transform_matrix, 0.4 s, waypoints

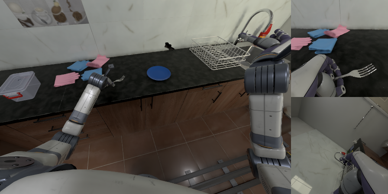R 596 -299 1284, 97 22 9, 22 -97 4, 96, tips 15 -12 123, 21 106 124, 4 106 125, -13 107 122, -28 104 102. L 644 354 905, 43 -28 -86, -56 -83 -1, 0, tips 18 -35 106, 19 -54 109, 6 -43 67, -10 -41 60, -21 -40 54. Base. Camera 126 15 1423, 64 12 -76, 19 -98 0
right matrix: -0.092 0.221 0.971 0.596 0.017 -0.975 0.223 -0.299 0.996 0.037 0.086 1.284; gripper: 0.096; thumb: 0.015 -0.012 0.123; index: 0.021 0.106 0.124; middle: 0.004 0.106 0.125; ring: -0.013 0.107 0.122; little: -0.028 0.104 0.102
left matrix: 0.707 -0.564 0.426 0.644 -0.488 -0.826 -0.284 0.354 0.511 -0.007 -0.859 0.905; gripper: 0.000; thumb: 0.018 -0.035 0.106; index: 0.019 -0.054 0.109; middle: 0.006 -0.043 0.067; ring: -0.010 -0.041 0.060; little: -0.021 -0.040 0.054
base: 0.000 0.000 0.000

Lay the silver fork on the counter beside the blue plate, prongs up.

right matrix: -0.092 0.222 0.971 0.596 0.017 -0.974 0.224 -0.299 0.996 0.037 0.086 1.284
left matrix: 0.823 -0.236 0.517 0.673 -0.204 -0.972 -0.118 0.347 0.530 -0.009 -0.848 0.905; thumb: 0.018 -0.037 0.105; index: 0.019 -0.052 0.107; little: -0.021 -0.040 0.055
